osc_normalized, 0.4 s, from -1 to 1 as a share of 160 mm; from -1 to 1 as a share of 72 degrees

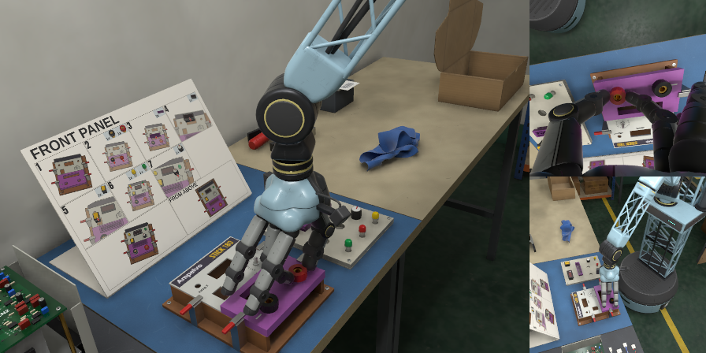R 722 167 83, 0 1 -100, 61 79 1, 24, tips 0 -25 175, 30 121 161, 0 22 178, -30 118 162. Camera 592 814 621, 23 -85 -48, -97 -22 -7

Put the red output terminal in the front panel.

[0.002, 0.000, -0.002, -0.003, 0.003, -0.618, 0.88, 0.000, 0.000, 0.000, 0.000, 0.000, 0.000, 0.000, 0.000, 0.000, 0.000, 0.000, 0.000]
